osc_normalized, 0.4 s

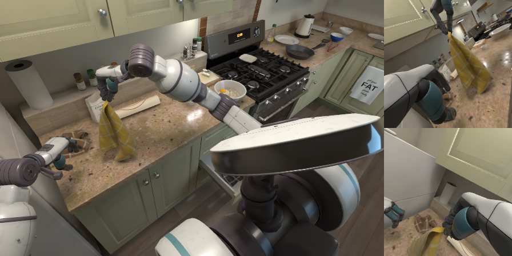R 765 114 1291, 18 23 -96, 89 37 25, 0, tips 19 49 154, 30 63 155, 6 62 155. L 699 329 1118, 26 -18 -95, -77 56 -32, 49, tips 21 -23 153, 30 -92 154, 6 -93 154. Base. Camera 34 264 1796, 54 -45 -71, -61 -79 4

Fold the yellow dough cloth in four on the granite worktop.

[0.000, 0.000, 0.000, 0.000, 0.000, 0.000, 0.99, 0.000, 0.000, 0.000, 0.000, 0.000, 0.000, 0.000, 0.000, 0.000, 0.000, 0.000, 0.000, 0.000, 0.000, 0.000, 0.17, 0.000, 0.000, 0.000, 0.000, 0.000, 0.000, 0.000, 0.000, 0.000, 0.000, 0.000, 0.000]
